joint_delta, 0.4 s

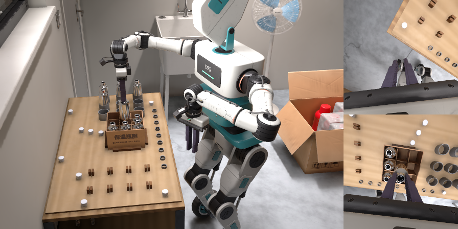R joints 96 43 -80 93 96 -104 71, 486 -222 257, 0 0 -100, -34 -94 0, 27. L joints 90 60 -80 125 96 -98 86, 363 239 206, 0 0 -100, 36 -93 0, 20. Torso joints 350. Base. Camera 1030 1347 1145, -39 -76 -51, -89 46 0

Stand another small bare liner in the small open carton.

R460511488518470537501496 B500500500
